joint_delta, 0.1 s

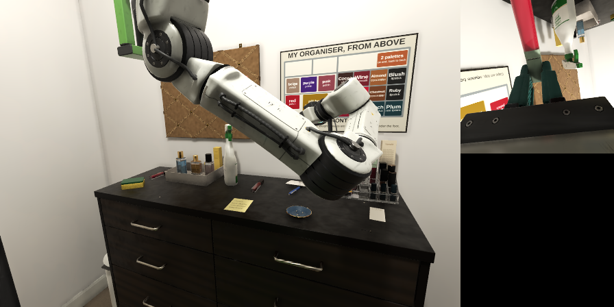R joints 93 52 -75 98 -74 77 118, 761 -159 256, 47 74 -49, -84 54 0, 18. Torso joints 563. Base. Camera -86 -313 361, 88 43 -22, 43 -90 -5

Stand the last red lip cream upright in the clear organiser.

R534453524453493435481493 B500500500
